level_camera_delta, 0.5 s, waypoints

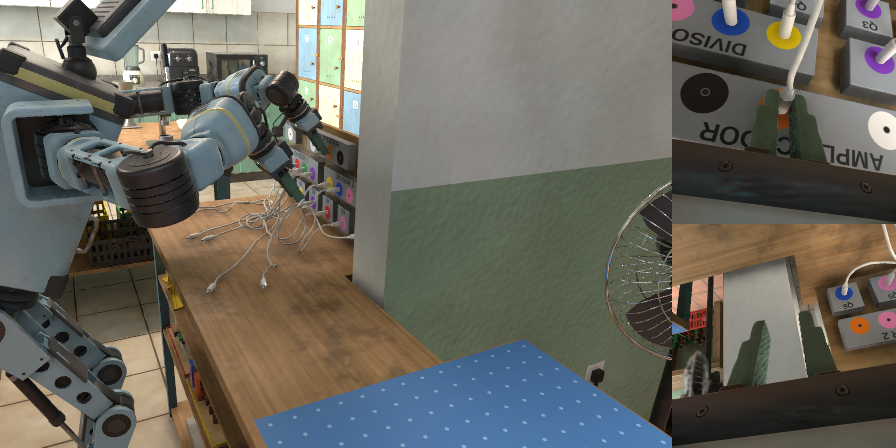R -78 334 1088, 51 82 26, -45 -1 89, 28. L -28 323 1478, 52 82 25, -45 1 89, 11. Base. Camera 568, 1 35 94, 100 -3 0

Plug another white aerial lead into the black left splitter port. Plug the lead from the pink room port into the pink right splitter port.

R500500500500500501501 L497499498500499500517 B500501500
